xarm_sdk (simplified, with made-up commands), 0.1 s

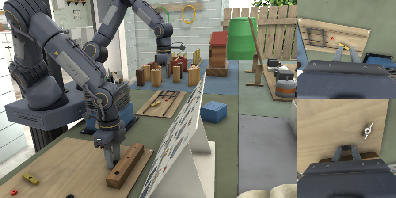R 491 -276 14, 0 0 -100, -6 100 0, 32. L 446 242 154, 0 0 -100, 22 -98 0, 26. Base. Camera 926 -806 462, -45 82 -34, 88 47 -5
right.set_servo_cartesian([491.5, -276.0, 14.2, 179.7, 0.0, -176.5])
right.set_gripper_position(244)
left.set_servo_cartesian([446.1, 242.1, 154.2, -180.0, 0.1, 12.6])
left.set_gripper_position(201)
base.move(0.0, 0.0, 0.0)

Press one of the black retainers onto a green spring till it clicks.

right.set_servo_cartesian([491.3, -276.1, 12.5, 180.2, -0.1, -176.5])
left.set_servo_cartesian([446.0, 242.2, 154.2, -180.0, 0.1, 12.6])
base.move(0.0, 0.1, 0.0)
